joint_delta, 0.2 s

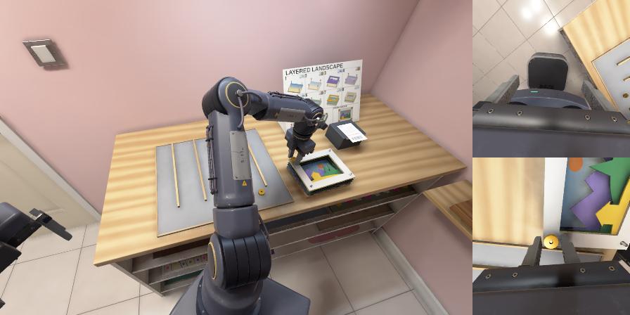R joints 48 40 -75 86 51 67 0, 34 -673 74, 0 0 -100, -79 61 0, 33. L joints -47 25 -5 86 -13 83 45, 377 -12 291, 0 0 -100, 0 -100 0, 110. Torso joints 478. Base. Head -64 48. Camera 6 -74 690, 29 -61 -74, -90 -43 0

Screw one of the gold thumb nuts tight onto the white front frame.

R517473549498458475254500 L500500500502500497500500 T502 B500500500 E501500
